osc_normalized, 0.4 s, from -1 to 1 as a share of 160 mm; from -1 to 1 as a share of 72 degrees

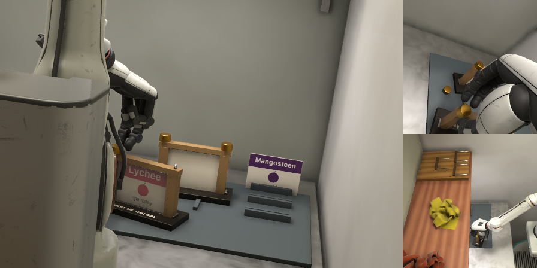R 599 72 151, 4 -2 -100, 87 -50 4, 31, tips 21 40 177, 34 93 178, 8 92 178, -14 57 91, -30 56 84. Base. Camera -702 -246 563, 96 11 -27, 14 -98 12

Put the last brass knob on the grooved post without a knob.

[0.050, -0.011, 0.158, -0.003, -0.007, 0.025, 0.54, 0.000, 0.000, 0.000, 0.000, 0.000, 0.000, 0.000, 0.000, 0.000, 0.000, -0.001, 0.018, 0.000, 0.000, 0.000, 0.000, 0.000, 0.000]
